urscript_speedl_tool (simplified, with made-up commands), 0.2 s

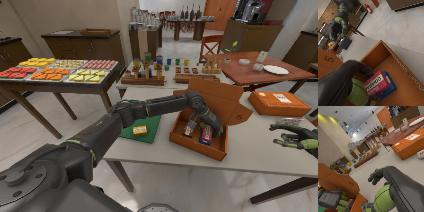R 456 387 263, -86 31 42, 44 -1 90, 52, tips 15 13 124, 24 81 125, 6 80 125, -10 40 66, -21 39 59. L 245 493 344, 7 99 15, -92 1 39, 40, tips 15 -19 124, 24 -73 126, 6 -73 125, -10 -42 56, -22 -42 51. Base. Head 25 42. Camera 1340, 0 67 74, 100 0 0

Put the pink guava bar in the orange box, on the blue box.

right: speedl(in_tool([0.000, 0.000, 0.000, 0.00, 0.00, 0.00]), a=5)
right: rq_move(118)
right: set_thumb([0.000, 0.000, 0.000])
right: set_index([0.000, 0.000, 0.000])
right: set_middle([0.000, 0.000, 0.000])
right: set_ring([0.000, 0.000, 0.000])
right: set_little([0.000, 0.000, 0.000])
left: speedl(in_tool([0.000, 0.000, 0.000, 0.00, 0.00, 0.00]), a=5)
left: rq_move(188)
left: set_thumb([-0.006, 0.024, 0.004])
left: set_index([0.001, -0.016, 0.001])
left: set_middle([0.004, -0.018, 0.004])
left: set_ring([0.000, 0.000, 0.000])
left: set_little([0.000, 0.000, 0.000])
set_base([0.000, 0.000, 0.00])
set_head([0.00, 0.00])
